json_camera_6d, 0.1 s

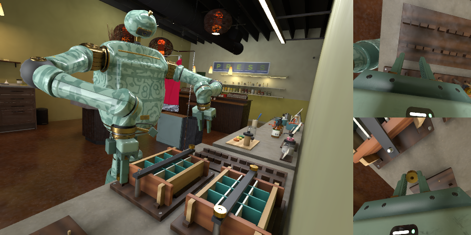R -161 171 534, -10 98 18, 56 21 -80, 27. L 147 62 954, 11 90 42, 78 19 -60, 39. Base. Camera 1245, 10 -98 -18
{"right": {"position": [-0.161, 0.171, 0.534], "rotation": [0.820, -0.023, 0.571, 0.563, 0.205, -0.801], "gripper": 0.027}, "left": {"position": [0.147, 0.062, 0.954], "rotation": [0.620, -0.387, 0.683, 0.778, 0.186, -0.601], "gripper": 0.039}, "base": [0.000, 0.000, 0.000]}

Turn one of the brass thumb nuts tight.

{"right": {"position": [-0.137, 0.149, 0.570], "rotation": [0.736, -0.051, 0.675, 0.670, 0.199, -0.715], "gripper": 0.000}, "left": {"position": [0.130, 0.060, 0.929], "rotation": [0.501, -0.344, 0.794, 0.865, 0.172, -0.472], "gripper": 0.039}, "base": [0.000, 0.000, 0.000]}
